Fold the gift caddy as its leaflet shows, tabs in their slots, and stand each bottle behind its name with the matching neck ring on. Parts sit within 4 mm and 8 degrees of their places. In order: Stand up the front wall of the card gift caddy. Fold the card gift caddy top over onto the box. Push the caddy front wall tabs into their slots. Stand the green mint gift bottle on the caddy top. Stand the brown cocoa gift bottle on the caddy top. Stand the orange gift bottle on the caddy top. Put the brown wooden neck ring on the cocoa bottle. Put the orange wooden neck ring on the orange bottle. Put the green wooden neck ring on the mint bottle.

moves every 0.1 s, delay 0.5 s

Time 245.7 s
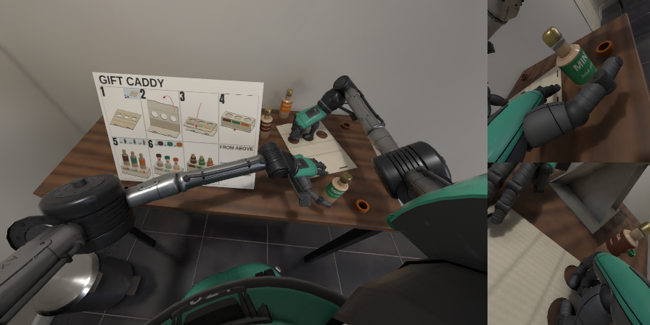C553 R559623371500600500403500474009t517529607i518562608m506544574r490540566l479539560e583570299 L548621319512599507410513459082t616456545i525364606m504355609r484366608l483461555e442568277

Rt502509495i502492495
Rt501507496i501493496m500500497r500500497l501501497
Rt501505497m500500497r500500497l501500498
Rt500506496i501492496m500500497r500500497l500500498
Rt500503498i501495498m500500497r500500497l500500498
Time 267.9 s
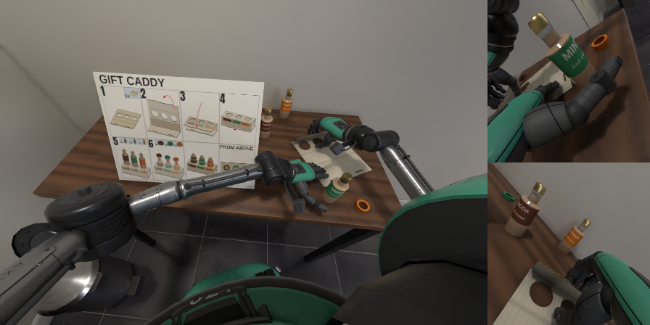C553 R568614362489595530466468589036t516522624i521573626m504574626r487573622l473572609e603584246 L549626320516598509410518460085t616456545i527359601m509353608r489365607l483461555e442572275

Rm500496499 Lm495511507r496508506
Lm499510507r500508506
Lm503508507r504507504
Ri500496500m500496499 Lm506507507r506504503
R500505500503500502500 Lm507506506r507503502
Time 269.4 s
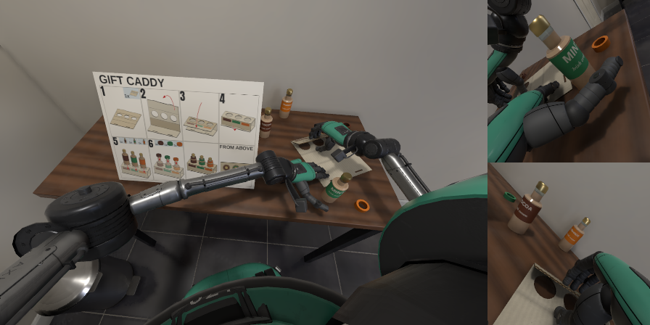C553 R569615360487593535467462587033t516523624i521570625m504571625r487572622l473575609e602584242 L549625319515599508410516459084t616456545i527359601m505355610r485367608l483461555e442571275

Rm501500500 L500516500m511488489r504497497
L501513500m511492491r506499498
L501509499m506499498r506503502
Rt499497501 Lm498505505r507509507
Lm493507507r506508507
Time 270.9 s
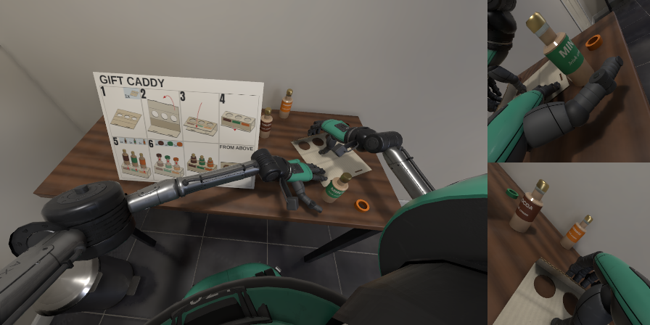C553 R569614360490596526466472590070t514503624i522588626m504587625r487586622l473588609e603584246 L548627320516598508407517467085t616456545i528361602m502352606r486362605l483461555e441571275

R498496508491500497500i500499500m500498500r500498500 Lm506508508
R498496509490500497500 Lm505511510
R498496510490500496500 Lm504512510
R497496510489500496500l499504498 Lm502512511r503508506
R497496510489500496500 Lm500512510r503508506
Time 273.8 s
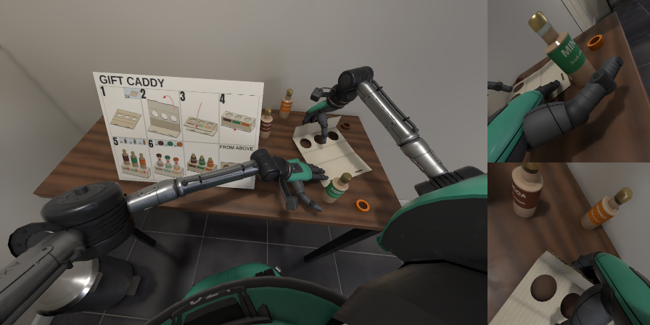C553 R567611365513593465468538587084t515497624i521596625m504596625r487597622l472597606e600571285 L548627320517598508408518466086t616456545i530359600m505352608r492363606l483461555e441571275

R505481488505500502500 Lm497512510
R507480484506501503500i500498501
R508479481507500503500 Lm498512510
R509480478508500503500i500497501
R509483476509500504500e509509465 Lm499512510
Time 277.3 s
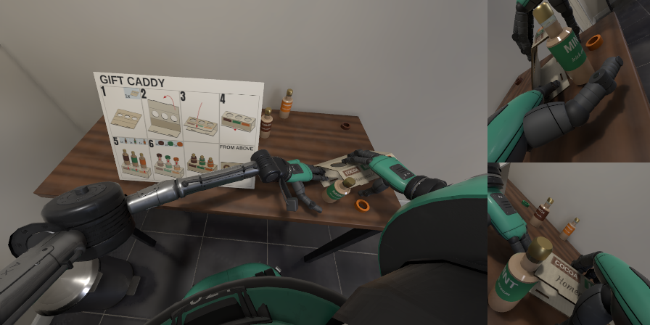C553 R584607318487592536468462587087t515497624i521599625m504599625r487597622l472597606e580582201 L548627320516598508408518466086t616456545i530359600m504351607r495363606l483461555e441571275

R499494506494500499500 Lm502512510
R499493507494500498500i499494501m500496500 Lm501512510
R498493508495500498500i499496500 Lm500512510
R497492509494500498500i499498500m500500499 Lm499512510
R497491510494500498500i499500500m500501499 Lm497512510
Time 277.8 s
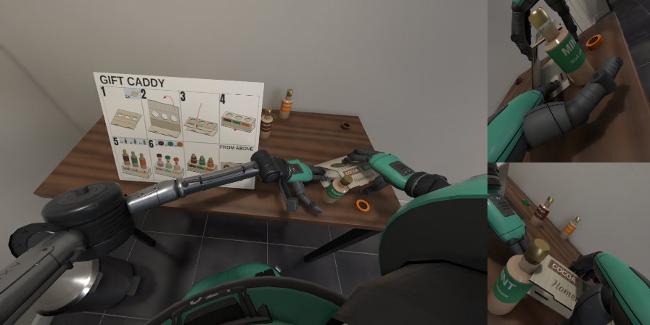C553 R584606319488594533468465588081t515497624i521593626m504594626r487597622l472597606e583581202 L548627320516598508408518466086t616456545i530359600m505351607r495363605l483461555e441571275

R496490512493500498500i500502500m500505499 Lm497513510
R496490512493500497500i500502500m500505500 Lm496513510
R497491511493500497500i501502500
R498493509494500498500i501501500m500502500 L498510500
R501496507i500501500 L500510501
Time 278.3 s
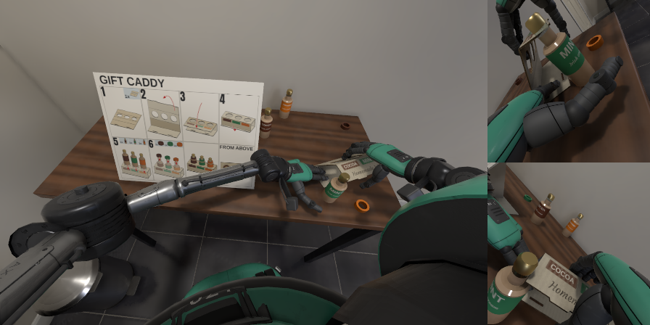C553 R583602322491597524467475591078t515497624i521590626m504590626r487597622l472597606e591580208 L548627320516598508408518466086t616456545i530359600m505352607r495363606l483461555e441571275

R505499505i500501500 L502510502
R508501505 L505511503
R510501506 L507511505m497510509
R511501507 L509511506m496509508
R511501507 L509511506
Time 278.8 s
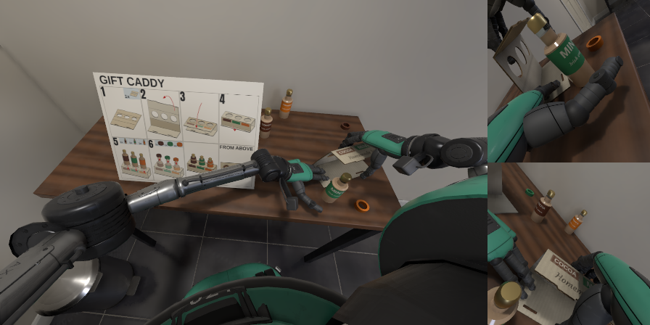C553 R581597327495599513467486593083t515497624i521594626m504596625r487597622l472597606e601578219 L548627320517598508407518467085t616456545i530359600m504353608r494364606l483461555e441571275

R510501507i500499500 L508511506
R509501506 L507512505m495510508
R507501504 L505512504m495511508
R505502503 L503511503
hold
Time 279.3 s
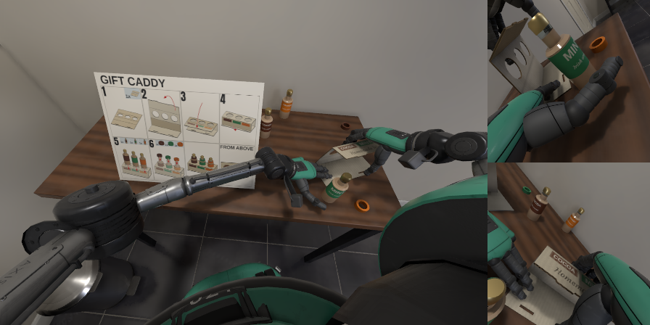C553 R585597329495599513467486593084t515497624i521596626m504596625r487597622l472597606e603578222 L551627322517598508408519467085t616456545i530359600m505354609r495365607l483461555e446571276

Ri500498500
hold
Lm495511508
L498512502496500507500m495510508
L497512503496503507500m495509508
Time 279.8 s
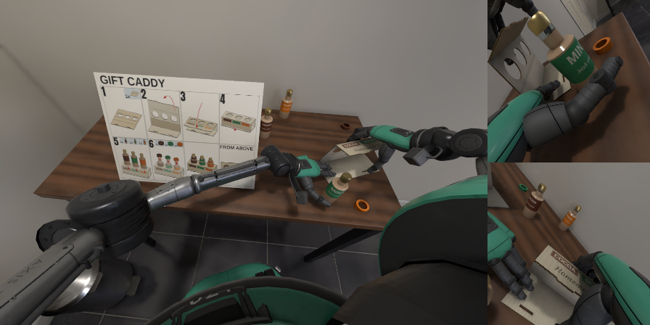C553 R588597331495599513467486593084t515497624i521596625m504596625r487597622l472597606e604578224 L555627324517598508408519467084t616456545i530359600m504354609r494366608l483461555e450570276

R501501501 L496512505496505507500m495508507
R501501499500502500500 L495512506496505507500
R501501496500504500500 L496511505496505507500m496510508e512493504
R500501492500506500500 L496511504496504507500m495511508e512493503
R500502489500505500500 L497511503496503507500m495510508e512495502
R502503487501503501500 Le511496501
R504507486502501501500 Lm495511508
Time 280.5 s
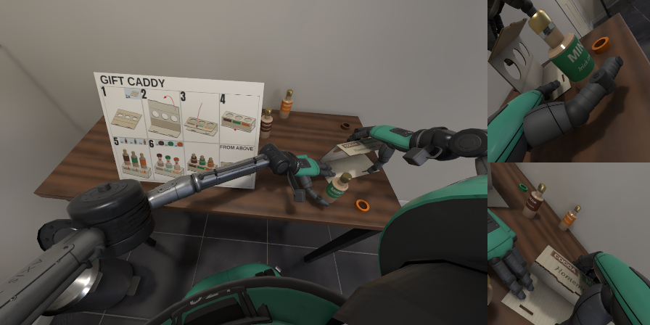C553 R588597331495599513467486593084t515497624i521596625m504596625r487597622l472597606e604578224 L555627324518598508407519470085t616456545i530359600m504354609r494365607l483461555e451570276

R505509487505500502500 L498511501
R505512488506500502500 Lm496512509
R504513490507500502500 Lm496512509
R503514492506500502500m500498500
R503515495506500502500i500496501m500497501 Lm497511509
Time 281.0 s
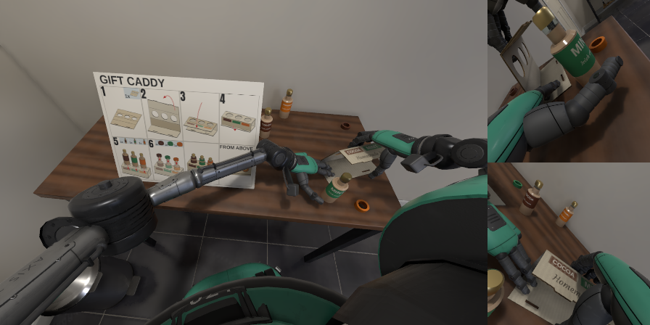C553 R588597327496599514474486595084t515497624i521596625m504596625r487597622l472597606e600579217 L553627326518598506404519478085t616456545i530359600m504353609r495365607l483461555e451569277

R502515497505500502500
R502516498504500502500i500495501m500496501
R502515499503500502500i500494501m500495501 Lm498511509
R502514501502500501500i500494501 Lm498512510
R502512501i500494501m500495500 Lm499512510
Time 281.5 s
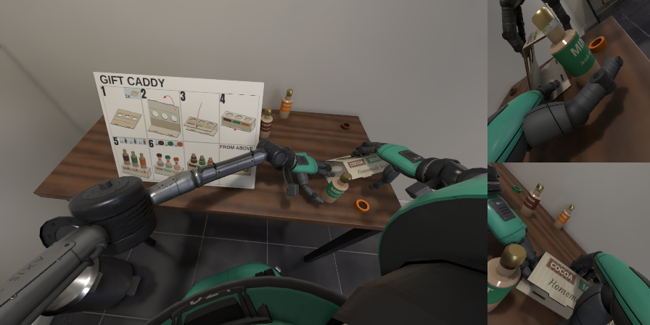C553 R590602320493596525475474593086t515497624i521598625m504598625r487597622l472597606e590580206 L554627326518598506404519478085t616456545i530359600m504353608r495365607l483461555e452569277

R501509502499500500500m500495500 Lm499513510
Ri500495501
R501505502 Lm499513510
hold
Lm499513510
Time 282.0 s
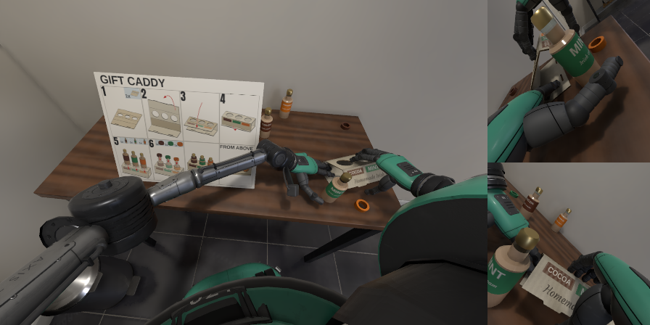C553 R590607319491593535476464590085t515497624i521597625m504597625r487597622l472597606e582582202 L554627326518598507404519478085t616456545i530359600m504353608r495365607l483461555e452569277

R502505501
R502505499i500497501
R503506496
R503506495
R503506495
R503505495
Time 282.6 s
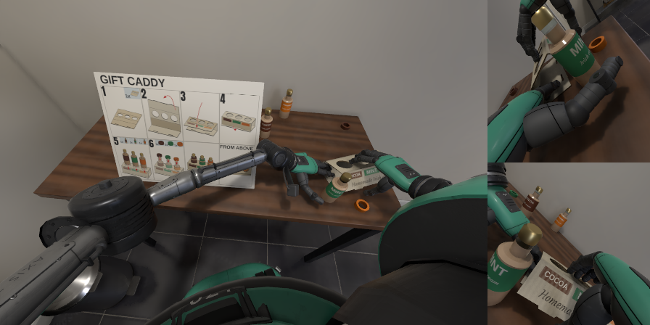C553 R590608319491593536476463590083t515497624i521595625m504595625r487597622l472597606e582582202 L554627326518598507404519478085t616456545i530359600m504353608r495365607l483461555e452569277

R503505495i500494500 Lm498513510
R502506497
R502507499i500494500 Lm497513510
Ri500494501m501494501
hold
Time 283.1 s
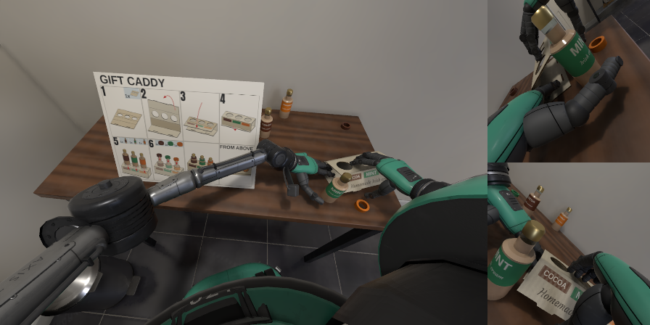C553 R590609317491593535476463590085t515497624i521597626m504597625r487597622l472597606e580581200 L554627326518598507404519478085t616456545i530359600m505353608r496365607l483461555e452569277

Rm500493500
Ri499495501m500493500
hold
Ri499496501
Rt500512500
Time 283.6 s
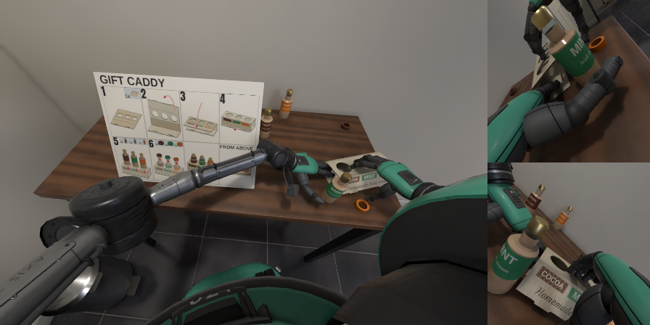C553 R591610316491593535476463590084t515497624i521596625m504597625r487597622l472597606e579581199 L554627326518598507404519478085t616456545i530359600m504353608r495365607l483461555e452569277

Rt500526500 Lm498513510
Rt499528501
Rt499523500i500496500
Rt501518499
R501504501t501511499 Lm499512510
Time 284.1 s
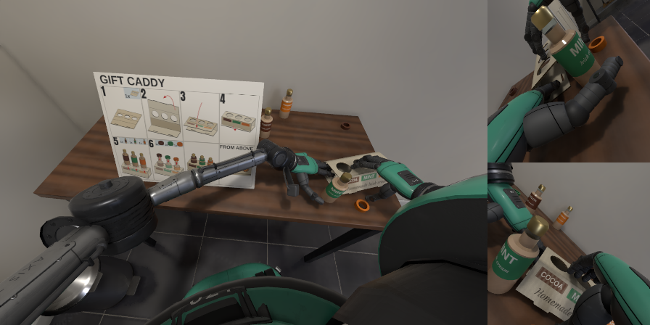C553 R591610316491593535476463590083t515498624i521595626m504596625r487597622l472597606e579581199 L554627326518598507404519478085t616456545i530359600m504353608r495365607l483461555e452569277

hold
hold
Rt500501500
hold
hold
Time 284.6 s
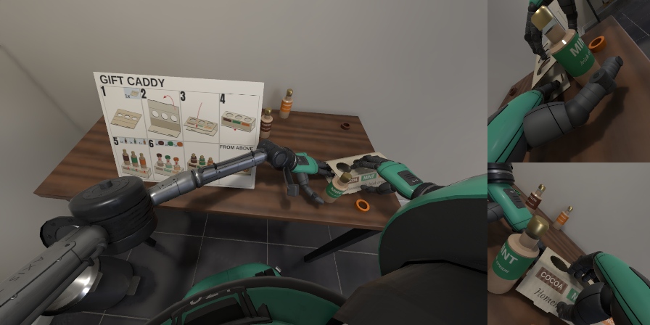C553 R591610316491593535476463590048t515533625i521594625m504596625r487597622l472597606e579581199 L554627326518598506404519478085t616456545i530359600m504353608r495365607l483461555e452569277

R501505501502500501500 Lm498513510
R501505502506500502500
R501506503508500502500
R501505504508500502500
R501505504507500502500t500501499m500496500
R501505504507500502500t500503498m500498500
R500505505507500502500t500502498e493503501 Lm497513510
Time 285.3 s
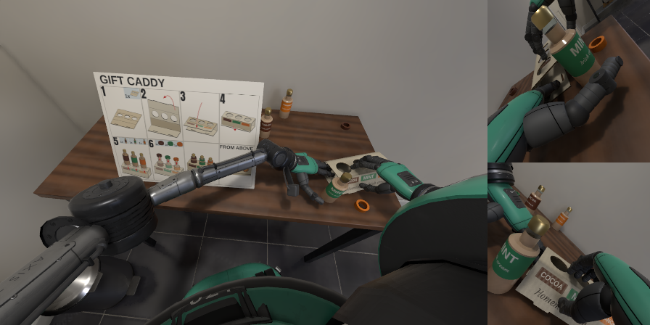C553 R591610316490592537476462589043t515537624i521594625m504596625r487597622l472597606e578581199 L554627326518598506404519478085t616456545i530359600m504353608r495364607l483461555e452569277

R500505505507500502500t500503498e497501500
R500505505506500502500t500504498e499500500
R500504506505500502500t501507497e499502502
R499504507505500502500e498503503
R499504507505500501500e498504503
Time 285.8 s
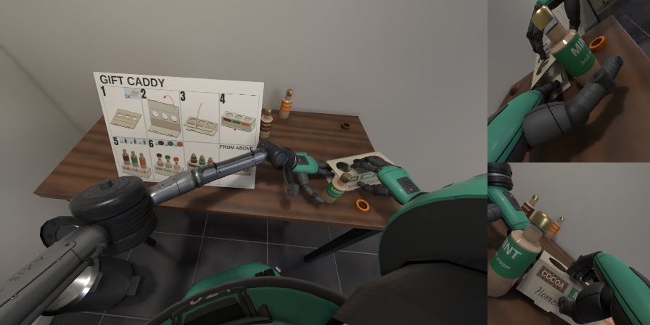C553 R591611317487586550478448583040t515537624i521593626m504593625r487597622l472597606e571584199 L554627326518598506404519478085t616456545i530359600m504353608r495364607l483461555e452569277

R499504507505500501500e500503503
R499504507503499501500e503501503
R499503507503499501500e504501503
R499503507503500501500e504501503
R499504507503500501500t500494504e503502503 Lm497512509
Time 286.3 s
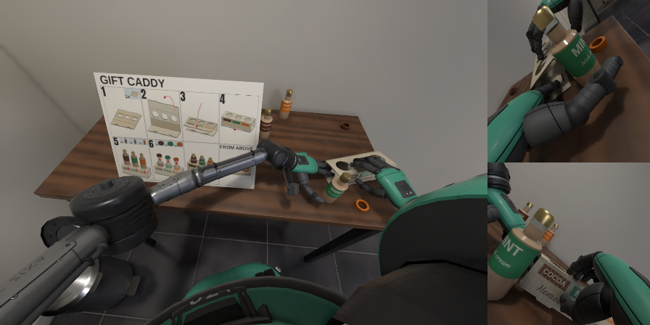C553 R590612320485578561480437575036t516542621i521593626m504593625r487597622l472597606e569585199 L554627326517598506404518477085t616456545i530359600m504353608r495365607l483461555e452569277

R499503508502500501500t500492505e504501503
R499502509500500500500t500490505e510498502
R498501509498499500500t500494503e517494501 Lm497511509
R498500509497499500500t500499500e521491500 Lm497510509
R498500508497500499500t500506498e521490500 Lm497509508
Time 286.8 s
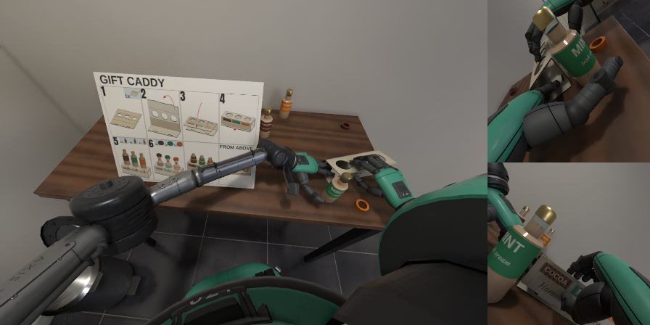C553 R590612322484573566481432570034t516544620i521593626m504592625r487597622l472597606e569585200 L554627326518598506404518477085t616456545i530359600m504353608r495365607l483461555e452569277

R499501506497500499500e514494500 Lm497510509
Re506498501 Lm497513510
Lm497513510
Lm497512510
R500503503 Lm497513510
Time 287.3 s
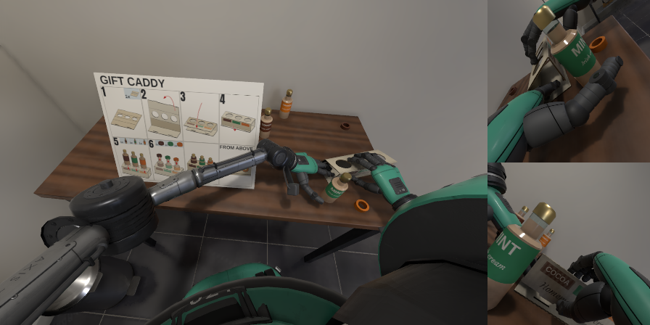C553 R589612325483573566480432571045t516533626i521592626m504592625r487597622l472597606e575584200 L553627326517598506404518477085t616456545i530359600m504353608r495364607l483461555e452569277

hold
Lm497512510
R500502502498500500500 Lm497513510
R500501500497500500500
R501499497494501499500 Lm497512510
R502497495491502499500 Lm497513510
R502496493489502498500
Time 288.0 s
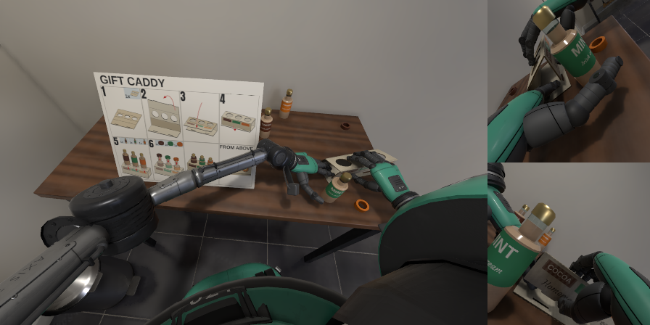C553 R589612325484574565480433572042t515536624i521593625m504593625r487597622l472597606e578582200 L553627326517598506404518477085t616456545i530359600m504353608r495364607l483461555e452569277

R502495491489502498500e527467492 Lm496512510
R502496490489501498500e519473494 Lm496513510
R502497491489500498500e511483497
R502499492488500498500t500504498e505492498 Lm496512510
R502502493488500498500t500502498e500502502 Lm496513510
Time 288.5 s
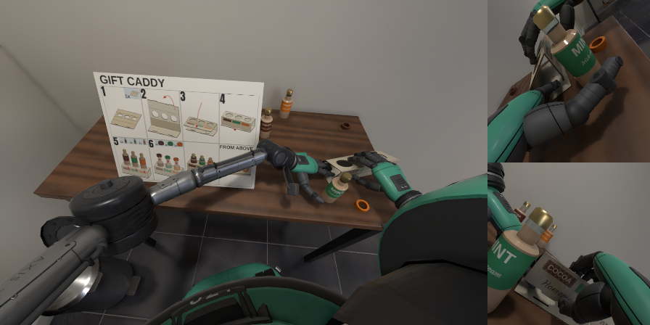C553 R589611324485578561480437576042t515536624i521593625m504593625r487597622l472597606e583576197 L554627326518598506404518478085t616456545i530359600m504353608r495364607l483461555e452569277

R502505496491500498500t500500499e497507502
R502507499494500499500t500498501e497508503 Lm497512510
Rm500496500 Lm498513510
Rt500498501i500498500m500495500
R501501501500500500500t500499501 L501501501500500500500m498512510
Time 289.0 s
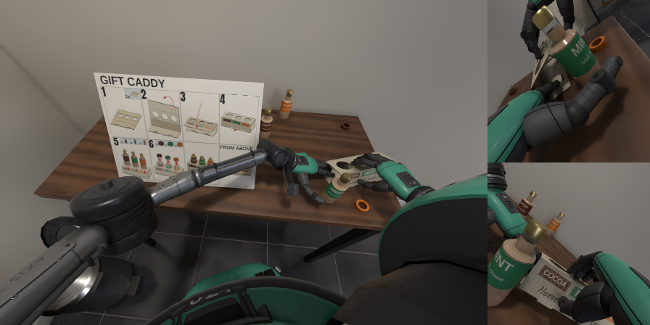C553 R590609318490590543480456587041t515539624i521594625m504595625r487597622l472597606e592565195 L554627326518598506404518478085t616456545i530359600m504353608r495364607l483461555e452569277

Rt500499501 Lm498513510
Lm499511509
Lm499507505
Ri500500501 Lm499505503
Lm499502501
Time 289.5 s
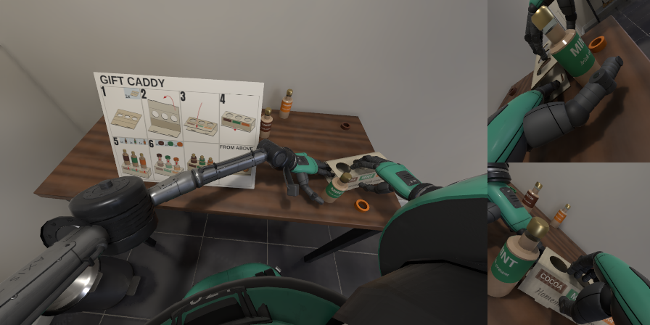C553 R590610316491593535480464591042t515538623i521594625m504596625r487597622l472597606e591567195 L554627326518598506404518478085t616456545i530359600m504353608r495364606l483461555e452569277

Ri500499500 Lm500501500
R501503501499500500500 L498506501497499505500m500500499
R502505501e497506502 L496511502495499509500m499499499
Re496507502 L496512502495499509500
R502504501499500500500i500500501 L497511501496499507500m497504505
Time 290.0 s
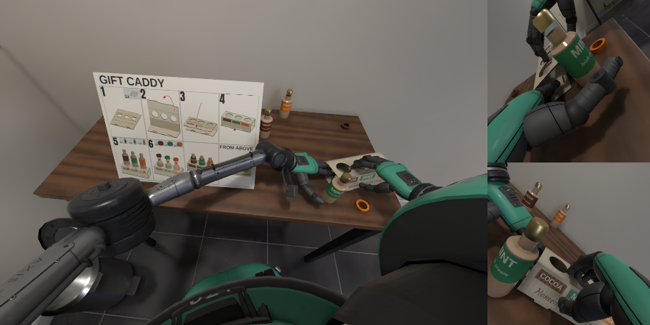C553 R590610316492593536480463591042t515537624i521594626m504595625r487597622l472597606e591567195 L554626326520598507405521478083t616456545i530359600m504356611r495368610l483461555e451570276

Ri500500501 L498511501m496504506
Ri500499500 Lm495505506
Rt500504499 Lm495511510
Rt502512496 Lm494510510
Lm494509509
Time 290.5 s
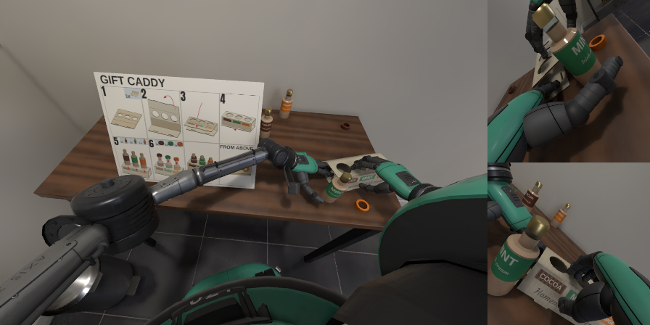C553 R591610316492593536480463591042t515537624i521593625m504594625r487597622l472597606e590569196 L553627327516599505404516477086t616456545i530359600m505351605r496363605l483461555e453568277

hold
Lm494510508
Rt500501500
hold
Ri500499500
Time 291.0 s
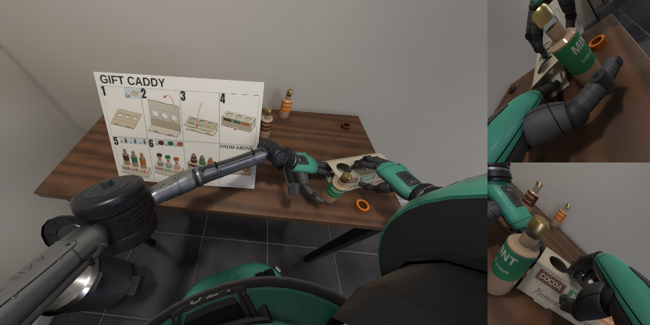C553 R591610316492593536479464591035t516544622i521594625m504594625r487597622l472597606e590569196 L553627326516599506404517477087t616456545i530359600m505349605r495362605l483461555e452569277

Ri500499500m500496500
Ri500499500
Ri500500501
Ri500500501
Ri500499500
hold
R501504502503499501500
R501506502508499502500
R501507503512500503500
R501507504513501503500
R501506505513501503500
R500505506512500502500t500502498i500497500m500499500
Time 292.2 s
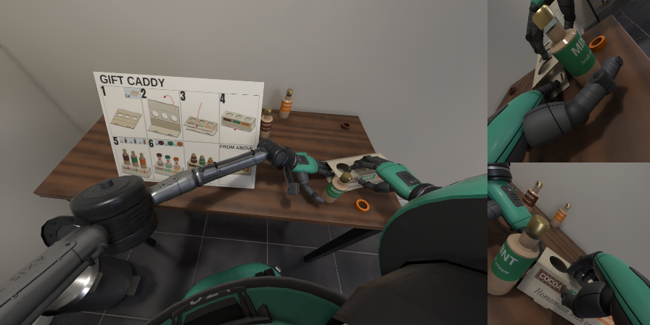C553 R591610316492593536479464591030t517549621i521594626m504594625r487597622l472597606e590569196 L553627326517598506404518477086t616456545i530359600m505351607r494364606l483461555e452569277

R500504507511500502500
R500504508510500502500t500500498e480517508
R499503509508500502500t501502498e490510506
R499502509505500502500t501503497e500504504
R500502508503500501500t502506497e503503504
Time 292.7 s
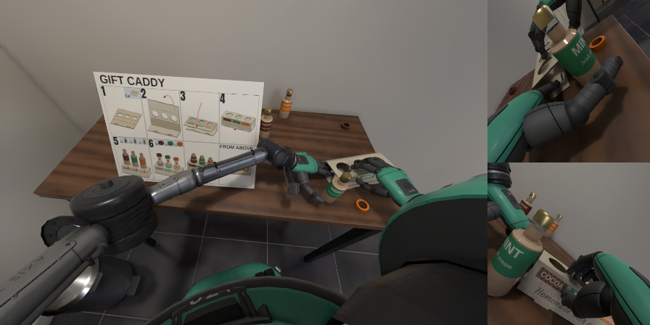C553 R591612317488584553481446582029t517549621i521593625m504592625r487597622l472597606e580575194 L553627326517598506404518477086t616456545i530359600m505351607r494364606l483461555e452569277

R500502509
R499501509
R499501509t500497504
R499501509498500500500
R499501509497500500500t501496505
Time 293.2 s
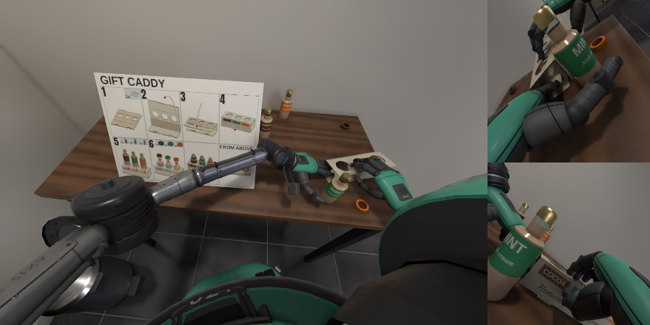C553 R590613320486575565483434573026t517551618i521592625m504592625r487597622l472597606e572582197 L553627327517598505404517477086t616456545i530359600m505351608r494364606l483461555e452569277

R499501509496500499500
R499501509495500499500t501500500
R500500509495500499500
R500500508495500499500
R500502507
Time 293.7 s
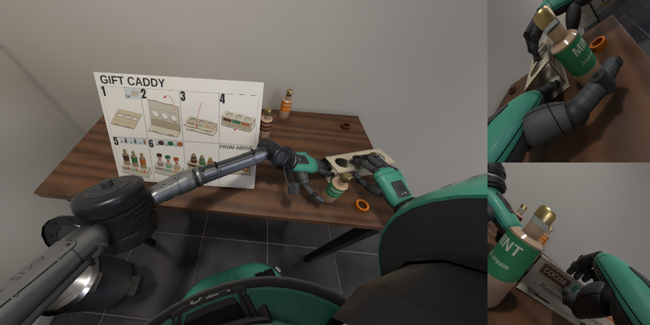C553 R589612322485574566483433572027t517551620i521593625m504593625r487597622l472597606e574582198 L553627327517598505404517477086t616456545i530359600m504351608r494364606l483461555e452569277

R500502505
hold
R500503503
hold
hold
